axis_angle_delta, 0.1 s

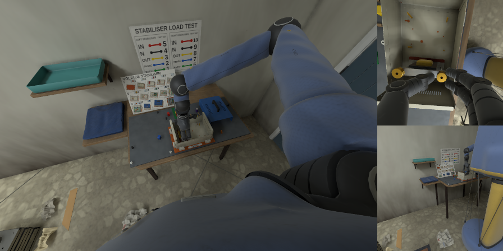R 564 -129 901, -1 0 -100, -100 -3 1, 24, tips 0 -24 176, 15 22 178, -15 23 178. Base. Head -17 53. Camera 128 -28 1584, 58 -18 -80, -30 -96 0

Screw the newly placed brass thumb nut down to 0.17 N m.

position: -0.1 0.0 0.2; rotation: 0.00 -0.01 1.00 24.2; gripper: 3.0; thumb: 0.0 -0.2 0.0; index: 0.0 0.4 0.0; middle: 0.0 0.3 0.0
base: 0.0 0.0 0.0
